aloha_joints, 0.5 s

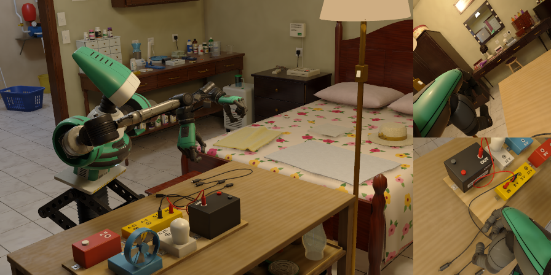R joints 133 35 -97 99 -84 99 -19, 558 -92 175, 28 44 -85, 0 -89 -46, 12, tips 17 28 107, 17 66 108, 6 44 74, -10 40 66, -21 39 59. L joints 75 75 -38 121 65 -48 28, 601 232 227, 52 -19 -83, -78 30 -55, 11, tips 18 -28 106, 17 -65 108, 7 -43 74, -10 -40 66, -21 -39 60. Torso joints 129. Camera 1271 -1707 815, -37 88 -31, 92 38 -5
[1.315, 1.302, -0.657, 2.105, 1.136, -0.839, 0.492, 0.11, 0.018, -0.028, 0.106, 0.017, -0.065, 0.108, 0.007, -0.043, 0.074, -0.010, -0.040, 0.066, -0.021, -0.039, 0.060, 2.326, 0.611, -1.686, 1.730, -1.459, 1.724, -0.337, 0.12, 0.017, 0.028, 0.107, 0.017, 0.066, 0.108, 0.006, 0.044, 0.074, -0.010, 0.040, 0.066, -0.021, 0.039, 0.059, 0.129]

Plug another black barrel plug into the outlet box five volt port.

[1.313, 1.303, -0.658, 2.105, 1.135, -0.838, 0.492, 0.11, 0.018, -0.028, 0.106, 0.017, -0.066, 0.108, 0.007, -0.043, 0.074, -0.010, -0.040, 0.066, -0.021, -0.039, 0.060, 2.318, 0.520, -1.758, 1.844, -1.712, 1.577, -0.428, 0.12, 0.017, 0.028, 0.107, 0.018, 0.066, 0.108, 0.006, 0.044, 0.075, -0.010, 0.040, 0.066, -0.021, 0.039, 0.059, 0.130]
